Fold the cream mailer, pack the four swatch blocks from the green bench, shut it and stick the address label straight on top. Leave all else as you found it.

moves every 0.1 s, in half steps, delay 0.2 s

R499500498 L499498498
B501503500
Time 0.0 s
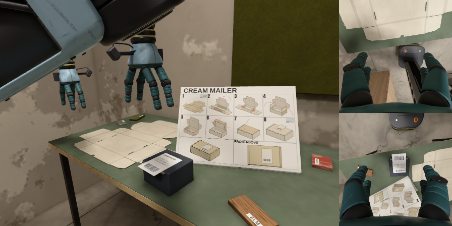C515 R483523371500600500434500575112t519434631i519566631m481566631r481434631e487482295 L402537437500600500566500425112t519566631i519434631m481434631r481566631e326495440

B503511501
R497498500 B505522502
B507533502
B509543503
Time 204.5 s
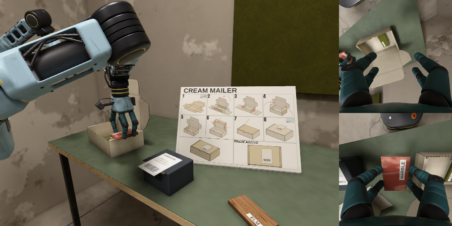C515 R453562422500600499435501576049t519468630i519533631m481532631r481467631e474487348 L389507469527593526465484592077t519547631i519453631m481453631r481547631e307488471

R437498617
R437498617
R440498612
R459498577
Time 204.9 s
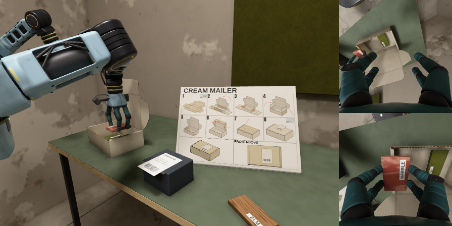C515 R442562442500600499435501576049t519468630i519533631m481532631r481467631e464490368 L389507469527593526465484592077t519547631i519453631m481453631r481547631e307488471

R478498540
hold
hold
hold
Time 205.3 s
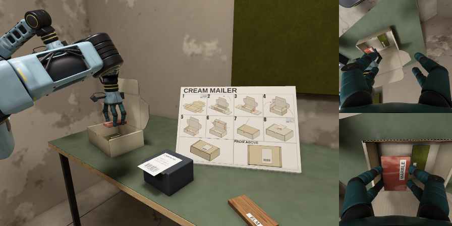C515 R436562456500600499435500576049t519468630i519533631m481532631r481467631e453495381 L389507469527593526465484592077t519547631i519453631m481453631r481547631e307488471

R500498497
hold
hold
R502498493
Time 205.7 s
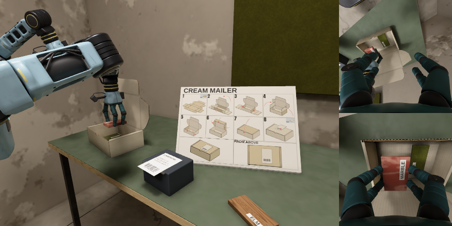C515 R436562456500600500435500576049t519468630i519533631m481532631r481467631e453495381 L389507469527593526465484592077t519547631i519453631m481453631r481547631e307488471

hold
hold
hold
R500498497
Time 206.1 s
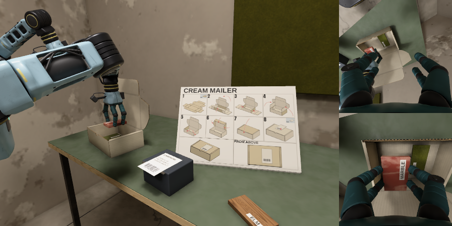C515 R436562455500600500435500576049t519468630i519533631m481532631r481467631e453495381 L389507469527593526465484592077t519547631i519453631m481453631r481547631e307488471

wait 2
R498542497
R498588497500498500500
R498622497
R499624498
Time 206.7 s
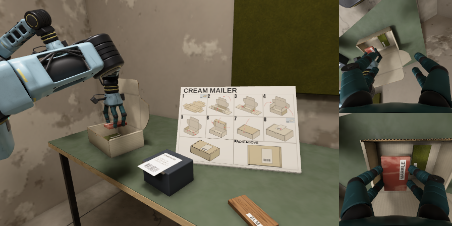C515 R436568455500600500435500576049t519468630i519533631m481532631r481467631e453498382 L389507469527593526465484592077t519547631i519453631m481453631r481547631e307488471

R498602497
R498572497
R499538496
hold
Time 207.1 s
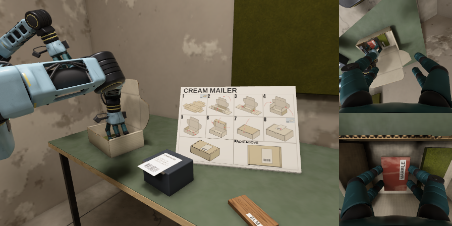C515 R436587455500600500434500575049t519468630i519533631m481532631r481467631e452508384 L389507469527593526465484592077t519547631i519453631m481453631r481547631e307488471

hold
hold
Rt500511499i500480495m500480495r500519496
Rt500504500i500493499m500493499r500507499
Rt500499500i500501500m500501500r500499500
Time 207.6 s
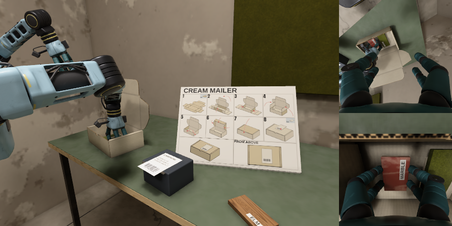C515 R436589455500600500434500575051t519467631i519534631m481533631r481466631e452509384 L389507469527593526465484592077t519547631i519453631m481453631r481547631e307488471

Rt500497500i500503500m500503500r500497500
Rt500495500i500505500m500505500r500495500
Rt500486500i500514500m500515500r500486500
Rt500488500i500512500m500513500r500488500
Rt500493500i500508500m500508500r500492500
hold
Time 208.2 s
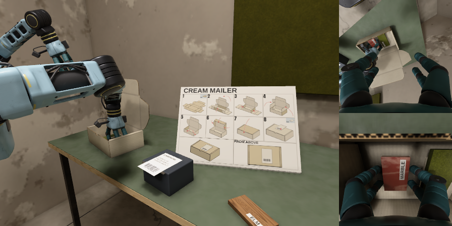C515 R436589455500600500434500575063t519460631i519539631m481539631r481460631e452509384 L389507469527593526465484592077t519547631i519453631m481453631r481547631e307488471

hold
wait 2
R499452498
R500406497
R502370493
